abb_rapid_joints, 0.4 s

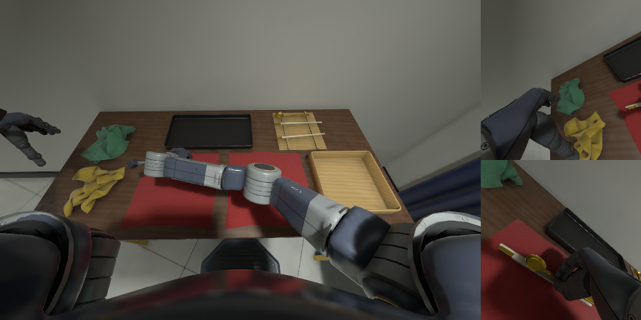R joints -41 59 -57 43 10 -77 79, 455 262 21, 0 1 -100, 100 4 0, 3, tips 16 40 124, 21 57 125, 4 58 125, -13 59 121, -28 55 109. L joints 96 70 -52 95 68 -91 2, 381 550 263, 0 0 -100, -96 -30 0, 96, tips 15 12 123, 21 -106 124, 4 -106 125, -13 -107 122, -28 -104 102. Torso joints 596. Base. Head 0 57. Camera 103 4 624, 54 0 -84, 0 -100 0
T_ROB_R: MoveAbsJ [-41.3,59.1,-56.8,42.5,9.8,-76.9,78.8], vmax, fine, tool0;
T_ROB_R: g_MoveTo 2.9;
T_ROB_R: Set_thumb [15.7,39.7,123.6];
T_ROB_R: Set_index [20.8,57.3,125.5];
T_ROB_R: Set_middle [4.4,58.0,125.1];
T_ROB_R: Set_ring [-12.8,58.7,121.4];
T_ROB_R: Set_little [-27.6,54.6,109.1];
T_ROB_L: MoveAbsJ [95.8,70.4,-51.8,94.9,67.6,-90.6,1.8], vmax, fine, tool0;
T_ROB_L: g_MoveTo 96.0;
T_ROB_L: Set_thumb [15.1,12.0,123.1];
T_ROB_L: Set_index [21.1,-105.7,124.2];
T_ROB_L: Set_middle [4.0,-106.2,125.3];
T_ROB_L: Set_ring [-12.5,-106.9,121.5];
T_ROB_L: Set_little [-28.1,-104.4,102.2];
Set_torso [596.0];
Set_base [0.0,0.0,0.0];
Set_head [0.1,57.2];

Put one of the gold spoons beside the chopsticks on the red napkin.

T_ROB_R: MoveAbsJ [-41.3,59.0,-56.8,42.5,9.7,-76.8,79.0], vmax, fine, tool0;
T_ROB_R: g_MoveTo 0.0;
T_ROB_R: Set_thumb [16.1,50.7,119.8];
T_ROB_R: Set_index [19.9,48.7,122.3];
T_ROB_R: Set_middle [4.7,54.0,123.2];
T_ROB_R: Set_ring [-12.8,58.7,121.2];
Set_base [-0.1,-0.1,0.0];
